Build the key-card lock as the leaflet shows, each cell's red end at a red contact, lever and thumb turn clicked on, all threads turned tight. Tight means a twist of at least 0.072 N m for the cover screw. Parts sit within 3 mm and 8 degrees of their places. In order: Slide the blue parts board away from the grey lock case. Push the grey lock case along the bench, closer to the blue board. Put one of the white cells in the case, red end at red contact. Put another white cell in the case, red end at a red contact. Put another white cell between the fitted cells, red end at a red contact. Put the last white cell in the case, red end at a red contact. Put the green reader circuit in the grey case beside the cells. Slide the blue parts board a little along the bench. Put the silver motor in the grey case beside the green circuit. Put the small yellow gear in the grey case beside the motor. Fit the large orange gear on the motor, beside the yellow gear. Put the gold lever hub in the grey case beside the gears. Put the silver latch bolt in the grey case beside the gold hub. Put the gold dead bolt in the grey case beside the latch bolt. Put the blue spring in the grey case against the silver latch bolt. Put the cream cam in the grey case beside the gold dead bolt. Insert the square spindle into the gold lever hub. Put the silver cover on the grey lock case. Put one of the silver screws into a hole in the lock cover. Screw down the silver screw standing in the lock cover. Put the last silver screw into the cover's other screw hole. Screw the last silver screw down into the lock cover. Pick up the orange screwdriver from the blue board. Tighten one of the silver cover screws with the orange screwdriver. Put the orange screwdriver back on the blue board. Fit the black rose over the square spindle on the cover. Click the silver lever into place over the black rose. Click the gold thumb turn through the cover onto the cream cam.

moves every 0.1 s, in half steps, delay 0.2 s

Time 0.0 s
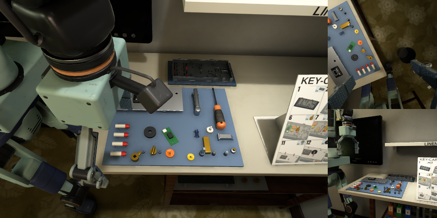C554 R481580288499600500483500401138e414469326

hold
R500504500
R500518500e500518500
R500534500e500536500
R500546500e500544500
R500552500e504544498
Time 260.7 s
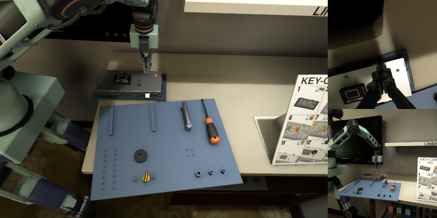C554 R488638399500600500599500487000e468528324

R500510498498614502500e479476527
R502510498500614500500e479476527
R502510498500614500500e479476529
R502510500498610502500e479480529
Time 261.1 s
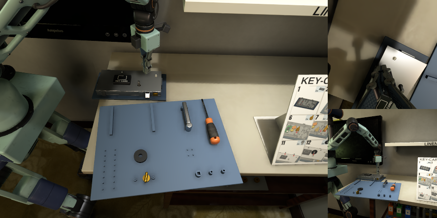C554 R488638399499600500555500416000e463522330

R502510500498596502500e481486527
R502510500500574500500e485488519
R502510500500542500500
hold
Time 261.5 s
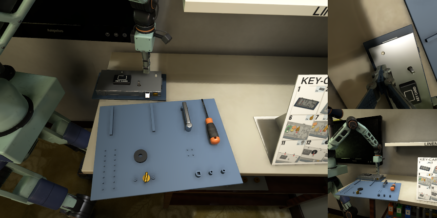C554 R488638399499600500483500402000e459517336

hold
R502502500
R502494500500500498508
R502494500
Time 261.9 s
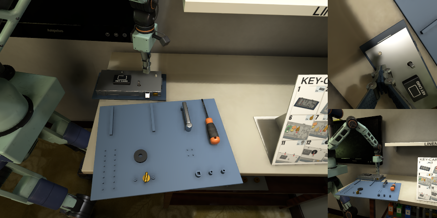C554 R488638399499600500471500404000e457516337

R500496500500500500500
hold
hold
hold
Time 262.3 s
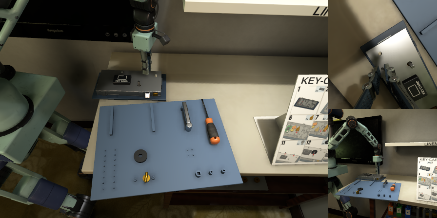C554 R488637399499600500471500404014e457515337

R500508500500472500500
R500514500500440500500
R500510500500414500500
R498504500500396498500e525524473
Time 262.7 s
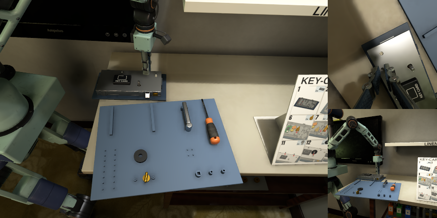C554 R488638399499600500486500401014e457516336

R498502500500390498500
R500500500500388500500
R500500500500388500500e525530473
R498500500500388500500
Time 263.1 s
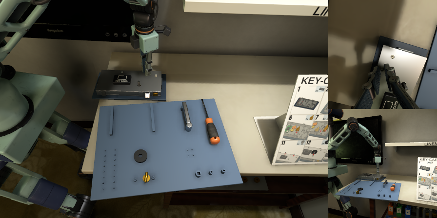C554 R488639399500600499560499420014e463521331

R498500500500386500500
R500500500500388498500e521530475
R500502500500388498500
R500502500500388500500
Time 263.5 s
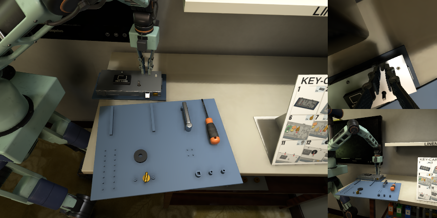C554 R488639399500600499600500493014e467527326

R498500500500388500500e519534479
R498500500500388500500
R500500500500388498500
R500500500500390498500e515532483
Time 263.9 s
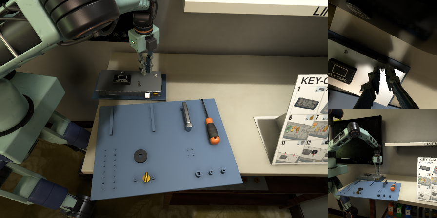C554 R488639399501600500571500571014e472534321

R498502500500406500500
R500502500500434500486
R500502500500488500500
R498502500500544500500e498492504
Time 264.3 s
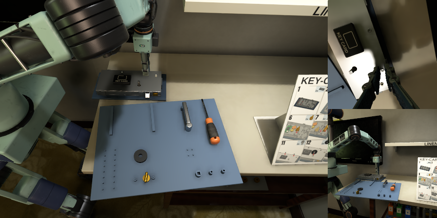C554 R488639399501600500503500600014e475541317

R500502500500584500500
R500502500500604502500
R500502500500610502500e485470517
R500502498500612502500
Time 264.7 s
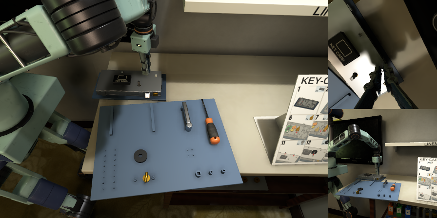C554 R488639399501600500541499591008e474539318

R500502498498612502500e483470519
R500502498498612502500
R500502498498614502500e483472523
R500502498498614502500
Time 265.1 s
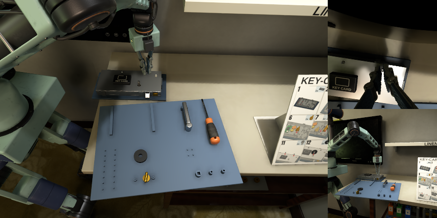C554 R488639399500600500595500530008e471532322

R500502498498612502500e481472523
R500502498498612500500
R500502498498614500500
R502502498500612502500e479478525
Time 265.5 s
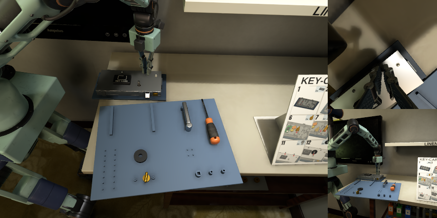C554 R488640399500600500585500447008e467525327

R502502498500612502500
R502502498498610502500e479480525
R502502500498594500500
R502502500500572500500
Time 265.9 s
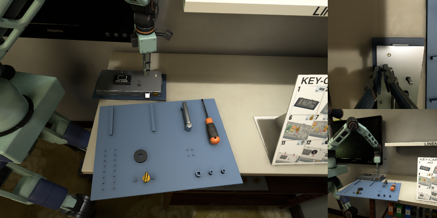C554 R488640399499600500515500401008e461519333

R502502500500540500500
hold
R502502500500502500500
hold
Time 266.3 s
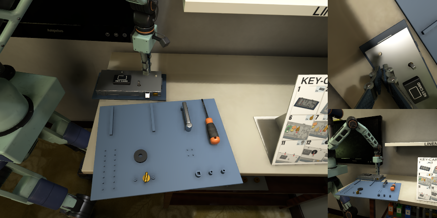C554 R488640399499600500471500404008e458516337

R502502500500494500510
R502502500500470500507
R500502500500442500500e517514481
R498502498500414500500
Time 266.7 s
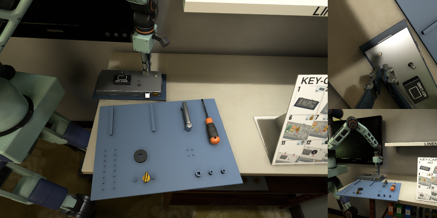C554 R488639399499600500475500403013e458516337

R500502500502394498500
R500502502502386498500e527528471
R500502502500386500500
R500502502500386500500
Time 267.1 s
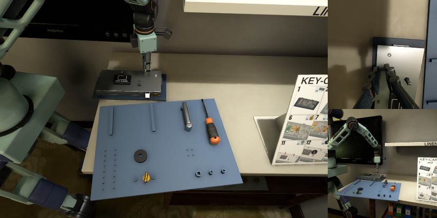C554 R488639399500600499541500409015e461519333

R500502500500388500500e523530475
R498502500500388500500
R500502500500388500500e523534473
R500502502500388500500
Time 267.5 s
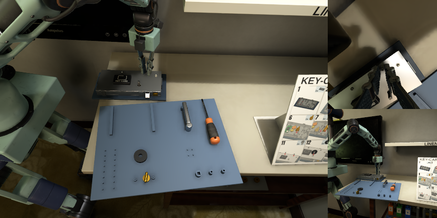C554 R488639399500600499596499472015e467526327

R500502500500388500500
R498502500502388500500e519534477
R498502500502386500500
R500502500500386498500e517534481
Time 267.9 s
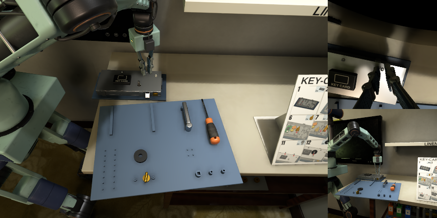C554 R488639399501600499584500554015e471532322

R500502500500392498500
R500502500500406500500
R502502500500434500485e508520490
R502502500500488500500
